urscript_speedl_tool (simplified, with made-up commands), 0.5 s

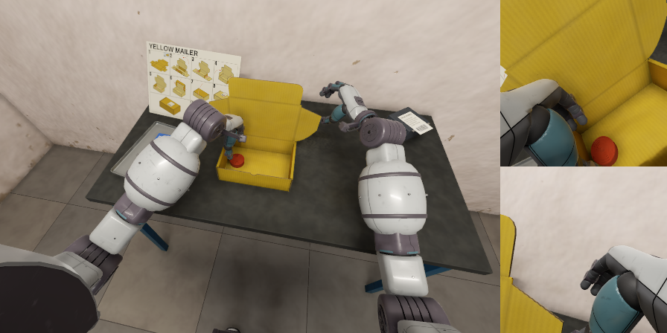R 261 532 642, -40 72 56, 16 -55 82, 73, tips 21 11 153, 30 104 155, 6 105 154. L -58 620 534, 1 100 1, -29 1 -96, 64, tips 21 -16 153, 30 -100 155, 6 -100 154. Base. Head 11 54. Camera 1519, 0 81 58, 100 0 0

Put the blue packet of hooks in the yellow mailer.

right: speedl(in_tool([0.000, 0.000, 0.000, 0.00, 0.00, 0.00]), a=5)
right: rq_move(99)
right: set_thumb([0.000, 0.000, 0.000])
right: set_index([0.000, 0.000, 0.000])
right: set_middle([0.000, 0.000, 0.000])
left: speedl(in_tool([-0.021, 0.007, -0.037, 0.00, 0.00, 0.00]), a=5)
left: rq_move(119)
left: set_thumb([0.000, 0.000, 0.000])
left: set_index([0.000, 0.000, 0.000])
left: set_middle([0.000, 0.000, 0.000])
set_base([0.000, 0.000, 0.000])
set_head([0.00, 0.00])
